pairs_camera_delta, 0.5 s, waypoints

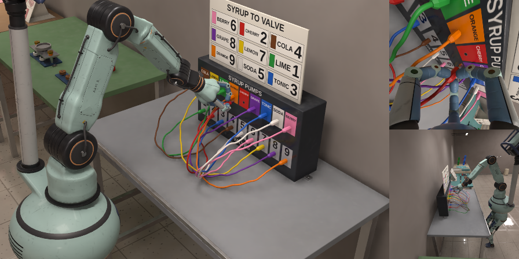R 119 -94 1837, 69 39 61, 72 -23 -66, 13, tips 0 -16 132, 11 6 132, -13 7 132. Base. Camera 1101, 0 -85 -52

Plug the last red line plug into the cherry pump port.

position x=+20 y=+4 z=+18 rotation rx=-0.7 ry=+0.9 rz=+1.1 grip=-12 thumb thumb_x=+0 thumb_y=+8 thumb_z=-5 index index_x=+0 index_y=+0 index_z=+1 middle middle_x=+9 middle_y=-9 middle_z=-8 | base forward=+0 left=+0 turn_left=+0.0
